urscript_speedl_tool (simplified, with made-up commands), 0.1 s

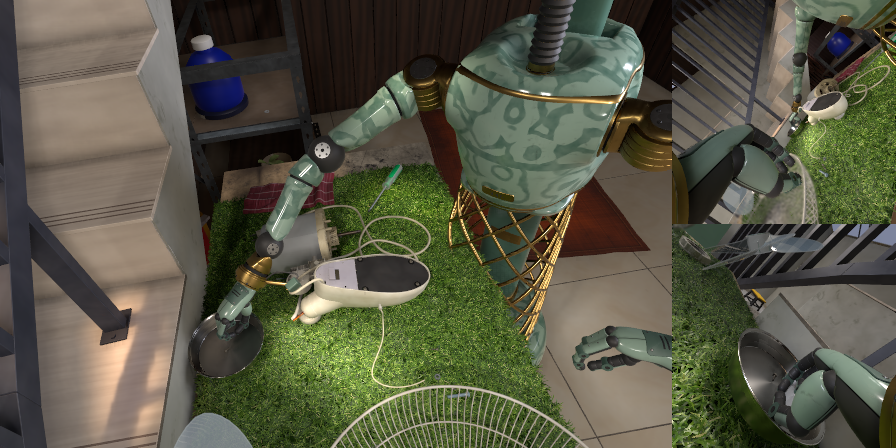R -281 718 418, -22 95 -23, -64 -32 -70, 0, tips 15 31 91, 16 44 92, 5 37 55. L 306 581 267, -45 89 8, 85 45 -26, 9, tips 13 -29 105, 17 -50 105, 3 -50 105. Camera 740, -7 71 71, 100 10 0

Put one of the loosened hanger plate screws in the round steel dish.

right: speedl(in_tool([0.000, 0.000, 0.000, 0.00, 0.00, 0.00]), a=5)
right: rq_move(254)
right: set_thumb([0.003, -0.010, -0.001])
right: set_index([-0.008, 0.020, 0.001])
right: set_middle([0.000, 0.000, 0.000])
left: speedl(in_tool([0.000, 0.000, 0.000, 0.00, 0.00, 0.00]), a=5)
left: rq_move(226)
left: set_thumb([0.000, 0.000, 0.000])
left: set_index([0.000, 0.000, 0.000])
left: set_middle([0.000, 0.000, 0.000])
